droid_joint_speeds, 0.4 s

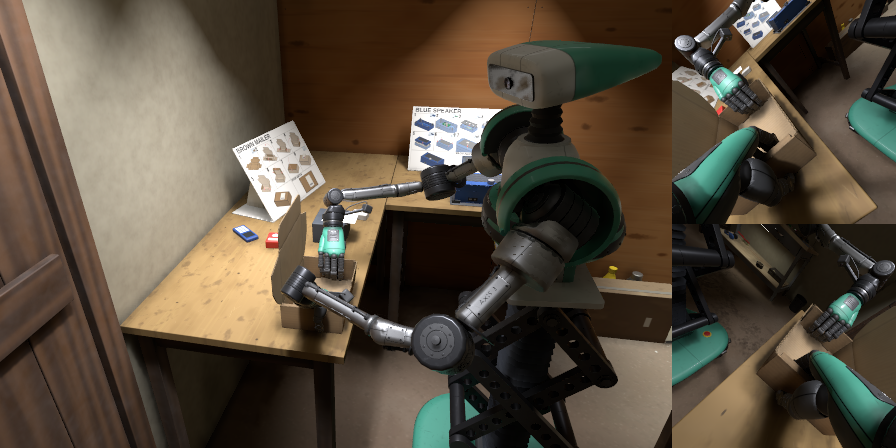R joints 46 31 -46 74 84 -80 -76, 491 -125 818, -1 -1 -100, -17 99 0, 3, tips 16 48 122, 20 67 125, 4 66 124, -12 63 121, -27 65 109. L joints 42 31 -42 79 79 -78 -69, 486 115 817, 1 0 -100, 7 100 0, 22, tips 16 -37 122, 21 -74 125, 4 -74 124, -13 -73 121, -27 -76 109. Torso joints 291. Base. Camera 262 979 1572, 18 -87 -46, -98 -20 -1

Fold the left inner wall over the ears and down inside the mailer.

[0.00, 0.00, 0.00, 0.00, 0.00, 0.00, 0.00, 1.00, 0.000, 0.000, 0.000, 0.000, 0.000, 0.000, 0.000, 0.000, 0.000, 0.000, 0.000, 0.000, 0.000, 0.000, 0.000, 0.00, 0.00, 0.00, 0.00, 0.00, 0.00, 0.00, 0.95, 0.002, -0.015, -0.005, -0.001, 0.011, -0.004, 0.000, 0.008, -0.002, 0.000, 0.004, 0.000, 0.000, 0.007, 0.000, 0.000, 0.000, 0.000, 0.000]
